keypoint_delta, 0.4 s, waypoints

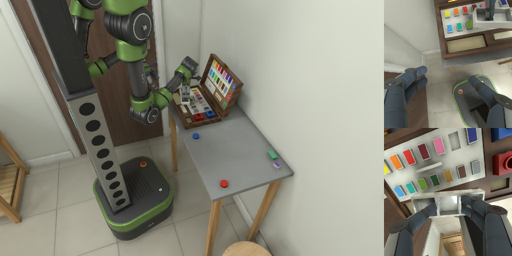R -28 805 1147, -7 100 -1, 14 0 -99, 42, tips 0 -29 144, 12 31 146, -12 30 146. L -205 788 1245, 47 87 16, 12 12 -99, 78, tips 0 48 145, 12 -47 147, -12 -47 146. Base. Camera 1700, 1 68 73, 100 -2 0

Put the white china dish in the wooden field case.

R452517566488499484503501518t500520493i500483496m500482496 L500500500500501496499500505t500500500i500500500m500500500 B500500500
